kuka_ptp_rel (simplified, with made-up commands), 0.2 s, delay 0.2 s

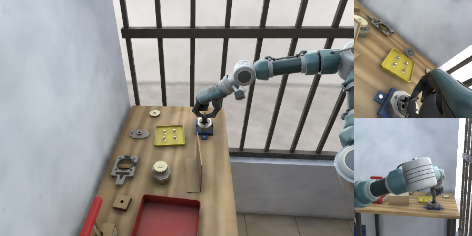R joints 57 135 -73 107 115 -33 -10, 263 -618 52, 10 -6 -99, 92 -36 12, 0, tips 18 36 106, 19 54 108, 6 44 65, -10 42 58, -21 41 52. Torso joints 475. Base. Camera 554 82 621, -21 -77 -60, -96 28 -3

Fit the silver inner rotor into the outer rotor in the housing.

PTP_REL {A1 -4.89, A2 1.30, A3 0.91, A4 2.69, A5 -4.93, A6 4.40, A7 5.36}
GRIP(0.1)
SET_thumb({thumb_x -0.2, thumb_y 1.5, thumb_z 0.1})
SET_index({index_x 0.0, index_y -1.3, index_z 0.0})
SET_ring({ring_x -1.0, ring_y 1.0, ring_z -0.6})
SET_little({little_x -0.3, little_y -0.3, little_z -1.1})
